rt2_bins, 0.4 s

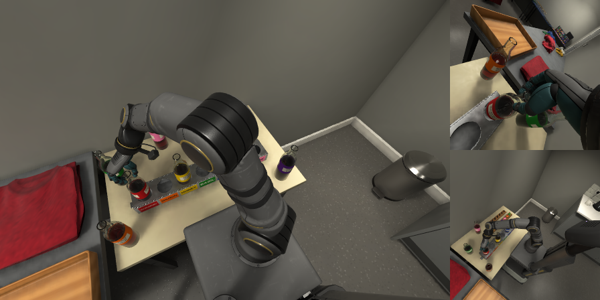R 373 286 189, 0 0 -100, -17 98 0, 20, tips 13 21 105, 18 53 105, 2 54 106. Base. Camera 4 129 733, 51 -24 -83, -43 -90 0

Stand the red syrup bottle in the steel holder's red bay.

0 128 128 137 128 128 128 157 128 123 128 128 134 128 128 134 128 128 128 128
